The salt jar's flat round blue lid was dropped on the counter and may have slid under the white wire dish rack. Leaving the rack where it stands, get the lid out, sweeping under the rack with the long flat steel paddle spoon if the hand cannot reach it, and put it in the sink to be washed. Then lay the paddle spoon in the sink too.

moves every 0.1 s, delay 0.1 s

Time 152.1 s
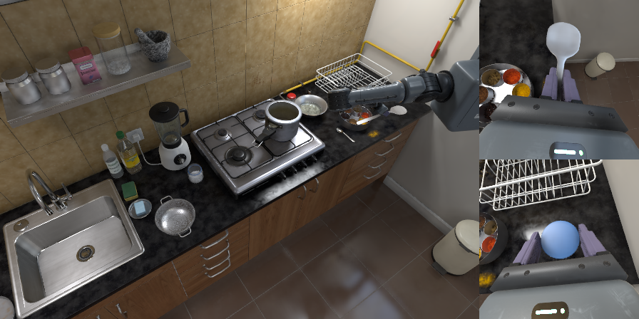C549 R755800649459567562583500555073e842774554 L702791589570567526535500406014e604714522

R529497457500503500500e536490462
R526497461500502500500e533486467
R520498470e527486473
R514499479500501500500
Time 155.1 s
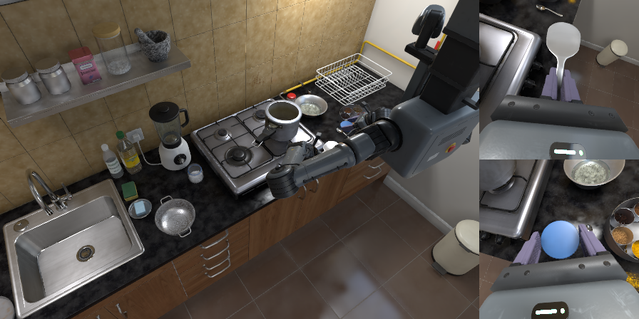C549 R637799569439567543557500582073e757767521 L592791505553567551569500428014e529714405

B490531519
B493524514
B495515509
B498507504
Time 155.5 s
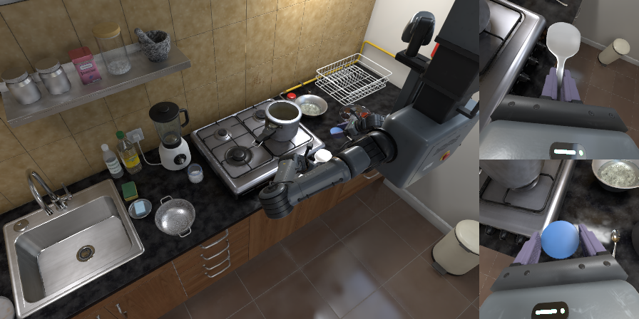C549 R624799559437567540554500584073e747767517 L582791493551567554573500431014e524714390

B500504501
B500507500
B500514500
B500522500
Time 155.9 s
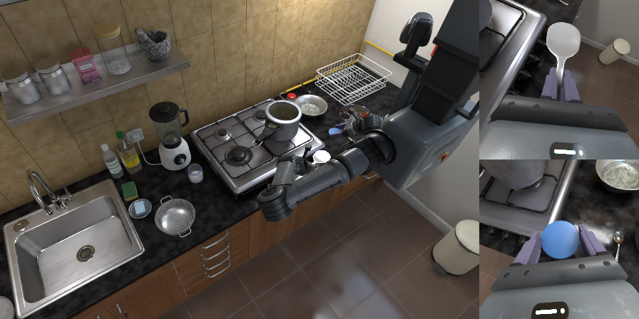C549 R622799558437567540553500585073e744767515 L580791491551567554573500431014e521714388

B500529500
B500535500
R499500499 B500540501
B500545501
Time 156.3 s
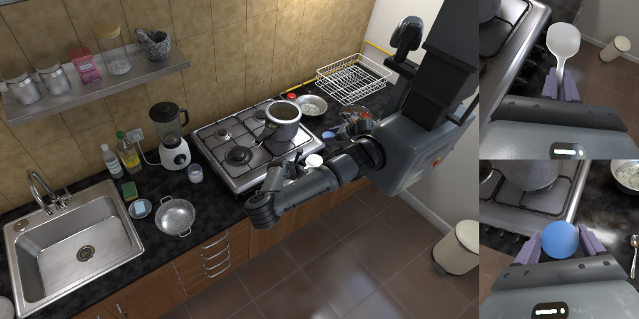C549 R609799549437567540553500585073e731767507 L567791483551567554573500431014e509714380

B500550500
B500555500
B500559501
B500562501
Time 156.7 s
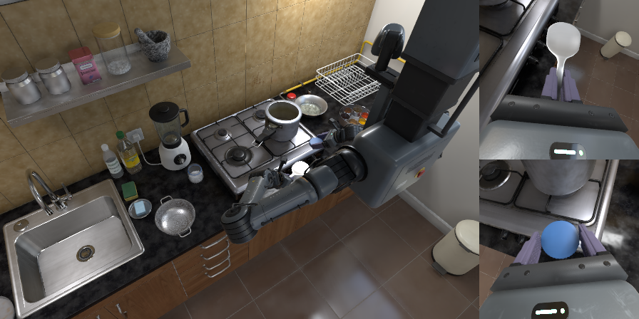C549 R589799536437567539553500585073e711767495 L547791470551567554573500432014e489714367

B500565501
B500568500
B500570500
B500571501
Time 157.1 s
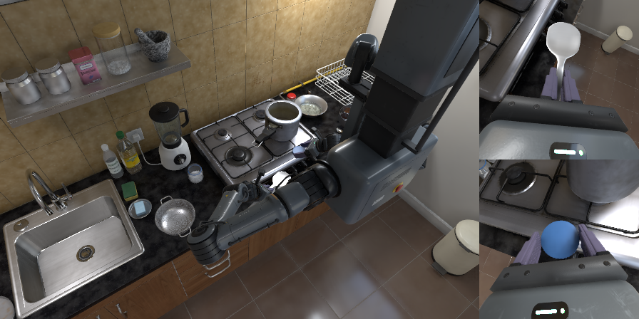C549 R563799520437567539553500585073e686767479 L522791454551567554573500432014e464714351

B500572501
B500572501
B500571501
B500569501
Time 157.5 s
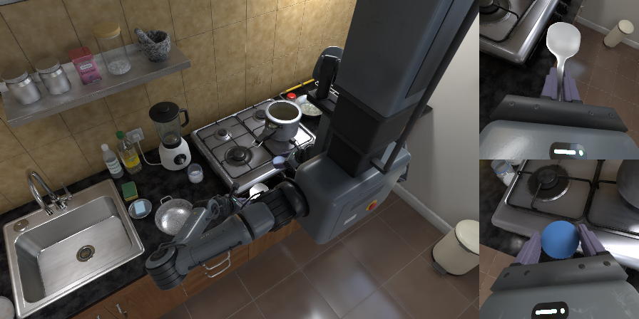C549 R536799503437567539553500585073e659767462 L495791436550567554573500432014e437714333

B500568500
B500566500
B500562501
B500559501
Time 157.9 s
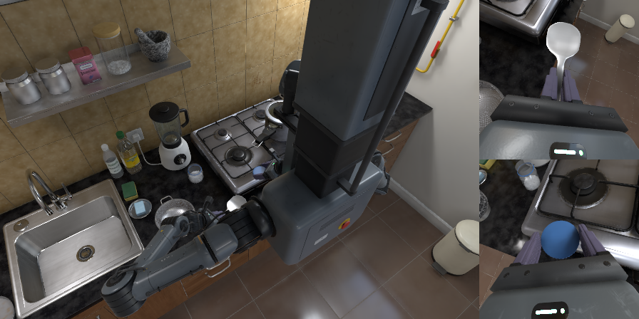C549 R511799487437567539553500585073e634767446 L470791420550567554573500432014e413714317

B500555500
B500550500
B500545501
B500540501
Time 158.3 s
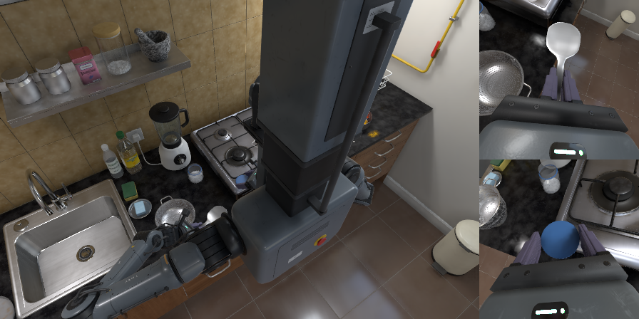C549 R492799474437567539552500585073e615767434 L451791408550567554573500432014e394714304

B500534500
B500528500
B500521500
B500515500
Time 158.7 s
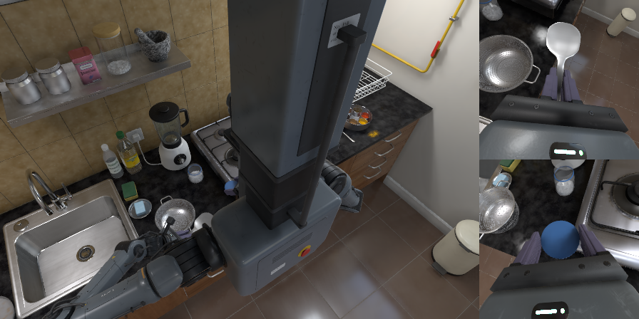C549 R482799467437567539552500585073e604767427 L440791401550567554573500432014e383714297

B500509500
hold
B502504500
B505510500
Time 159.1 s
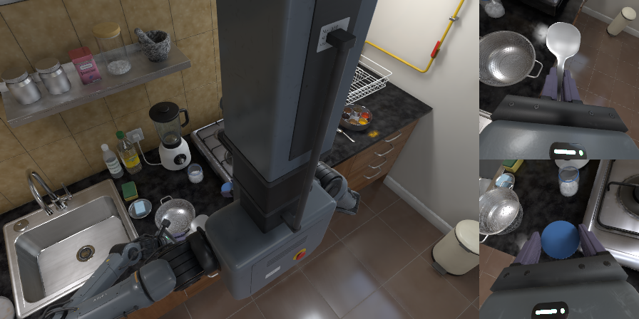C549 R480799466437567539552500585073e602767425 L439791400550567555573500432014e381714296

B508517500
B512523500
B515529500
B517534500
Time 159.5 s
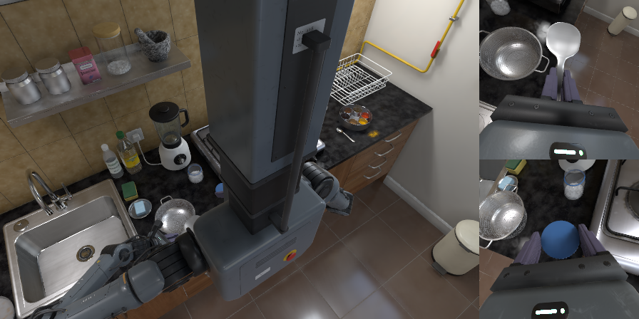C549 R471799465437567539552500585073e595767425 L430791399550567555573500432014e374714295

B519539500
B522543500
B524548501
B526552501
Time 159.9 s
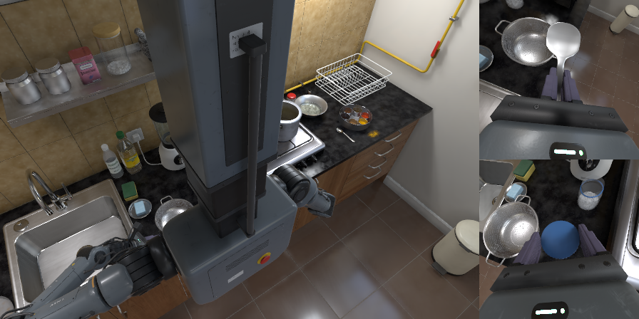C549 R448799463437567539552500585073e570767422 L407791396550567555574500432014e349714292

B528555500
B529557500
B530560500
B531562500
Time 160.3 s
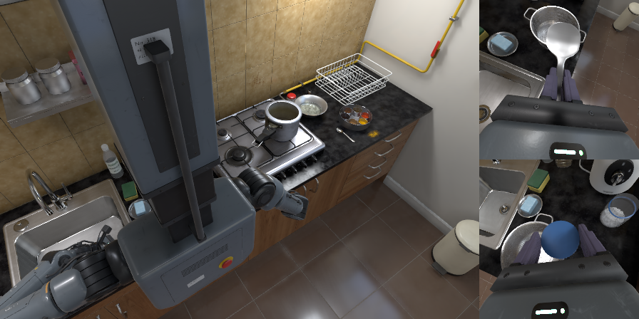C549 R420799459437567539552500585073e542767419 L379791393550567555574500432014e321714289

B532563500
B533563500
B533563500
B532563500
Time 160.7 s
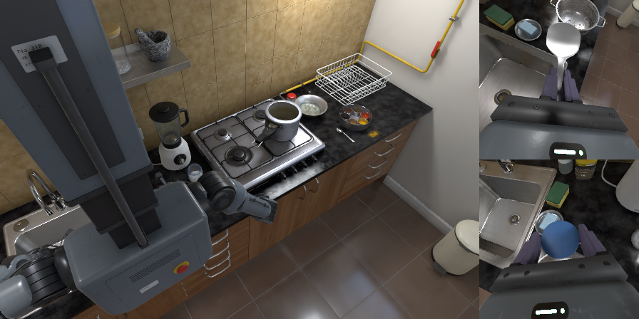C549 R388799456437567539552500585073e511767415 L347791389550567555574500432014e290714286

B531562501
B530560501
B529557500
B528555500
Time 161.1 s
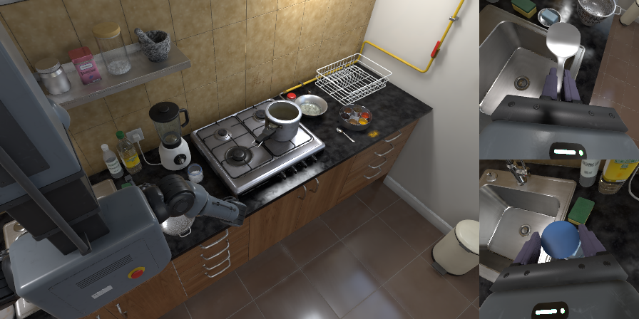C549 R358799452437567539552500585073e481767412 L317791386550567555574500432014e260714282

B526552500
B524548500
B522543500
B520538500
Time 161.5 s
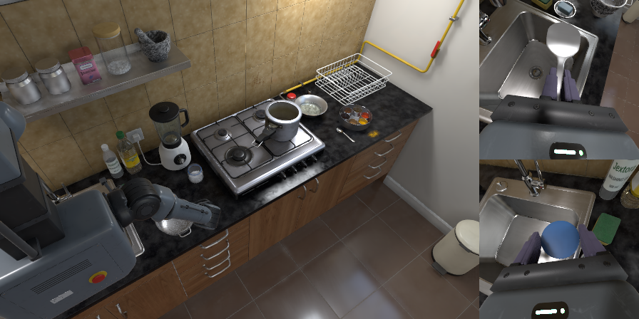C549 R336799450437567539552500585073e462767410 L296791383550567555574500432014e241714280

B517534500
B515529500
B512523500
B508517500
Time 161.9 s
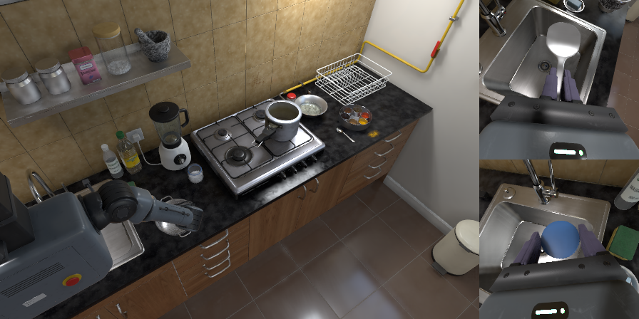C549 R319799448437567539552500585073e442767408 L278791381550567555574500432014e222714278

B505511500
hold
hold
hold
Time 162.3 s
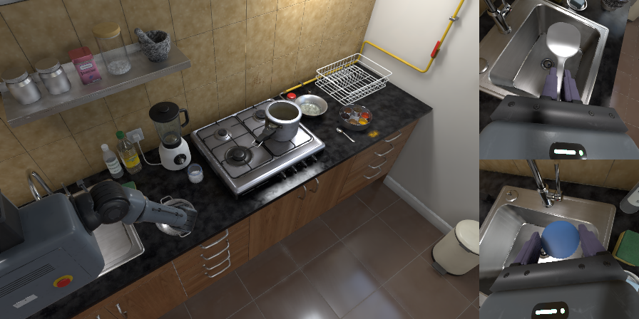C549 R317799448437567539552500585073e439767407 L276791381550567555574500432014e219714277

hold
hold
hold
hold
